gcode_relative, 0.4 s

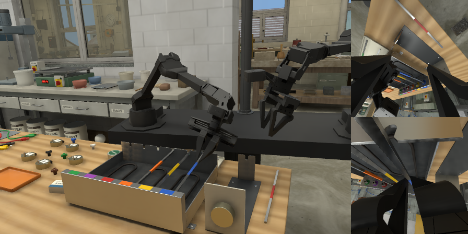R 519 -92 897, 67 -32 -67, 12 94 -33, 5. L 488 91 989, 11 -35 -93, 96 28 1, 66. Camera 1230 69 1239, -91 -29 -28, -29 96 -5

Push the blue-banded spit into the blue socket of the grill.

T1 G91 G1 X5.9 Y-1.2 Z-9.9 A-1.0 B-2.2 C0.4 S0.7
